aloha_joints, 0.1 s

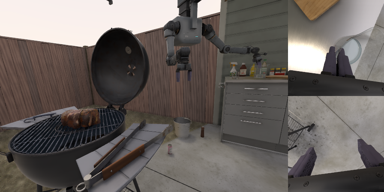R joints 4 1 17 97 0 -101 -17, 438 -366 996, 0 0 -100, 0 100 0, 94. L joints 9 44 65 46 -56 -67 -148, 293 830 1049, 24 16 -96, 73 -68 7, 8. Torso joints 662. Base. Camera 1229 -972 1085, -93 31 -21, 33 94 -6
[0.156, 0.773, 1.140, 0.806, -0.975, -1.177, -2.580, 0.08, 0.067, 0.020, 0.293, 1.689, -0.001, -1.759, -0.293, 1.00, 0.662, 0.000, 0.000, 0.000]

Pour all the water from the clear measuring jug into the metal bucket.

[0.185, 0.734, 1.194, 0.913, -1.092, -1.276, -2.481, 0.00, 0.067, 0.020, 0.293, 1.688, -0.001, -1.758, -0.293, 1.00, 0.662, 0.000, 0.000, 0.000]
